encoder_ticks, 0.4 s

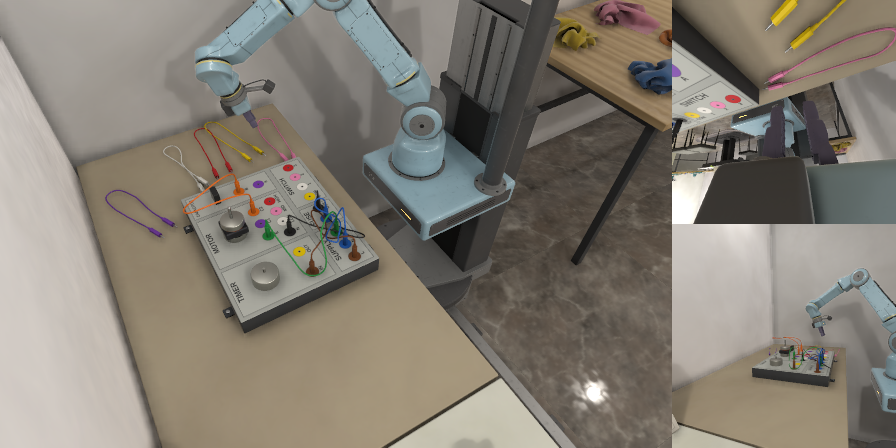R joints 40 32 24 95 -43 92 -26, 473 -201 135, -35 6 -94, -21 -98 1, 20. Torso joints 427. Base. Camera 796 850 918, -32 -59 -74, -87 49 -2
2505,2413,2318,3127,1564,3092,1753,20,427,0,0,2048

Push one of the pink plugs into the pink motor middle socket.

2506,2440,2286,3122,1608,3142,1835,20,427,0,0,2048
